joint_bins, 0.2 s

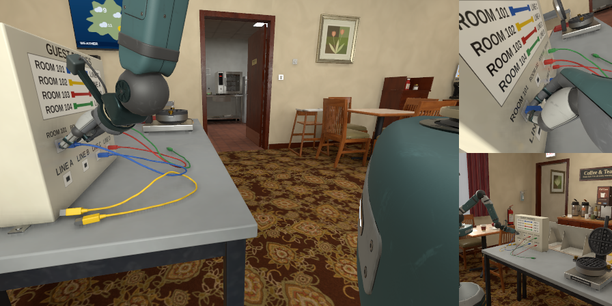R joints -5 40 119 -42 74, 673 86 922, 59 63 -51, 70 -71 -7, 0, tips 12 41 122, 15 62 125, 6 45 63. Torso joints 620. Base. Camera 153 235 1023, 56 -78 -28, -81 -59 0

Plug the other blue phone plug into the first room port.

129 128 129 128 128 0 128 127 129 128 129 129 128 128 128 128 128 128 128
